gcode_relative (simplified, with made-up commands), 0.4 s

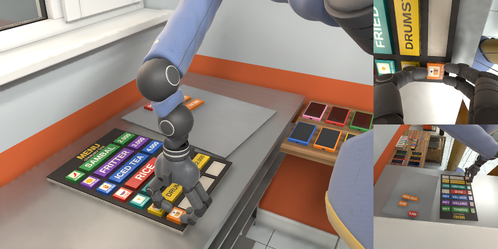R 314 -479 24, 0 0 -100, -70 71 0, 32, tips 0 -28 159, 15 26 160, -15 26 160. Base. Camera 494 177 661, -26 -83 -49, -95 30 0

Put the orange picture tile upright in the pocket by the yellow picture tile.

G91 G1 X-0.9 Y-0.4 Z8.4 A0.0 B0.0 C0.0 S37.6
M100 (thumb) 0.0 -7.0 1.1
M100 (index) 0.0 7.2 1.3
M100 (middle) 0.0 7.2 1.3
